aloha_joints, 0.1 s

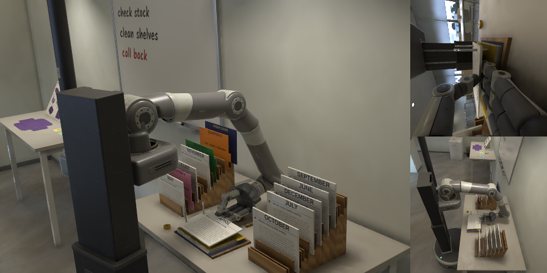R joints 10 90 -2 65 -40 124 -43, 375 -60 55, -94 22 -26, 25 -8 -96, 0, tips 0 -10 174, 30 11 189, 0 12 189, -30 13 190. Torso joints 921. Base. Camera -889 -1151 861, 71 64 -28, 66 -75 -6
[0.181, 1.570, -0.040, 1.138, -0.698, 2.161, -0.748, 0.00, 0.000, -0.010, 0.174, 0.030, 0.011, 0.189, 0.000, 0.012, 0.189, -0.030, 0.013, 0.190, 0.921, 0.000, 0.000, 0.000]

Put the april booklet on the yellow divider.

[0.200, 1.600, -0.057, 1.051, -0.770, 2.254, -0.824, 0.00, 0.000, -0.003, 0.171, 0.030, 0.009, 0.189, 0.000, 0.006, 0.187, -0.030, 0.007, 0.188, 0.921, 0.000, 0.000, 0.000]
